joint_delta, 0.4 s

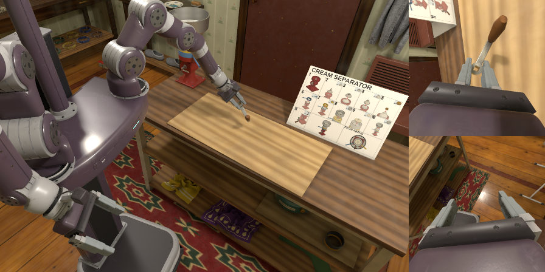R joints 59 -10 52 141 105 44 -5, 268 -252 309, 64 24 -73, 35 -94 0, 94. L joints 65 43 75 31 88 25 -7, 357 597 123, 58 24 -78, -48 -68 -56, 25. Torso joints 822. Base. Camera 591 -501 933, -26 69 -68, 93 36 1

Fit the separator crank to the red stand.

R501500500500500500500500 L630507529433435534341490 B500500500
